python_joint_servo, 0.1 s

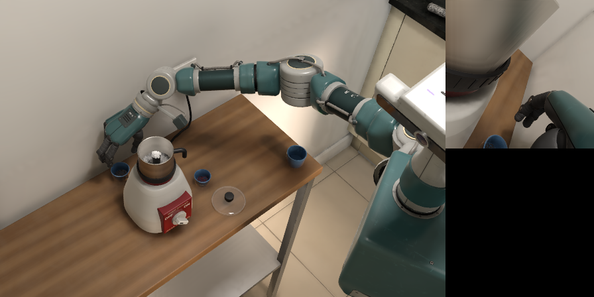R joints 69 32 -79 56 110 -46 -60, 697 -103 951, 14 8 -99, 40 91 13, 60, tips 15 10 124, 23 85 125, 6 84 125, -10 40 66, -22 39 60. Torso joints 796. Base. Camera 151 585 2074, 23 -58 -78, -89 -45 6
arm.servo_j([1.212, 0.553, -1.386, 0.978, 1.922, -0.810, -1.056])
arm.gripper.move(0.060)
arm.move_thumb(0.015, 0.010, 0.124)
arm.move_index(0.023, 0.085, 0.125)
arm.move_middle(0.006, 0.084, 0.125)
arm.move_ring(-0.010, 0.040, 0.066)
arm.move_little(-0.022, 0.039, 0.060)
torso.move(0.796)
base.move(0.000, 0.000, 0.000)

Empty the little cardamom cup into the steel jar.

arm.servo_j([1.213, 0.553, -1.387, 0.978, 1.922, -0.811, -1.055])
arm.move_index(0.024, 0.085, 0.125)
arm.move_little(-0.021, 0.039, 0.060)
